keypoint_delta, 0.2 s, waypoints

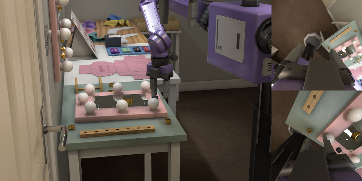R 85 546 1629, 1 100 1, -84 0 55, 43. L 122 208 1298, 0 100 0, -73 0 68, 94. Base. Camera 662, -1 31 95, 100 2 0

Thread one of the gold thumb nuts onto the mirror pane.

R529530481503500499497501490 L500500500 B500500500
